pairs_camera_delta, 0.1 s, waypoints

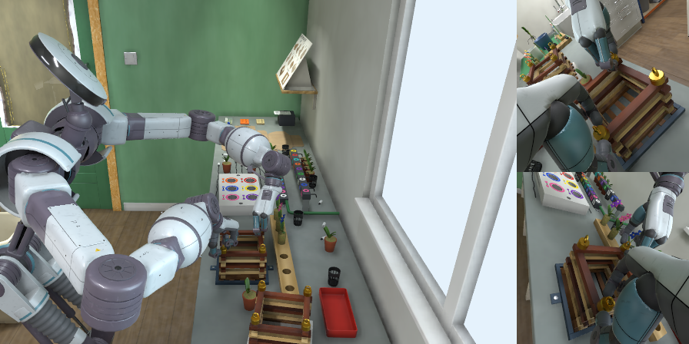R -115 268 1453, -3 91 41, 63 -30 72, 14, tips 24 34 133, 27 81 135, 9 55 78. L 10 214 1579, -4 90 44, 23 -42 88, 15, tips 25 -32 133, 26 -81 135, 9 -56 78. Base. Camera 976, 3 -91 -42

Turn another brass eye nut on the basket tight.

R: position x=+2 y=-1 z=+1 rotation rx=+1.5 ry=-28.3 rz=-12.6 grip=+1 thumb thumb_x=+0 thumb_y=+1 thumb_z=+0 index index_x=-1 index_y=+1 index_z=+0 middle middle_x=+0 middle_y=-1 middle_z=+13 | L: position x=+1 y=-1 z=+1 rotation rx=+0.2 ry=-31.8 rz=-15.6 grip=-2 thumb thumb_x=-1 thumb_y=-2 thumb_z=+0 index index_x=+0 index_y=+0 index_z=+0 middle middle_x=+0 middle_y=+2 middle_z=+13 | base forward=+0 left=+0 turn_left=+0.0
